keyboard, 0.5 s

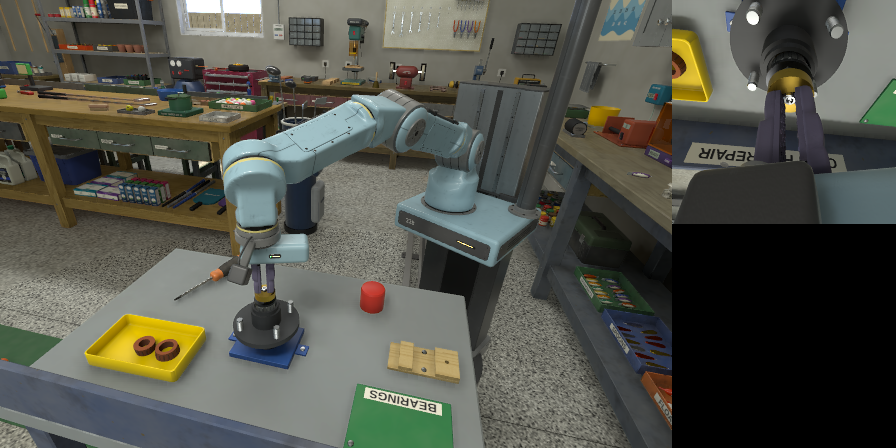R -113 368 481, -1 100 0, 99 1 13, 8. Camera 505, 1 46 89, 100 -3 0

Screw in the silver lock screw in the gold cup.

> w4 e44 l1 x8
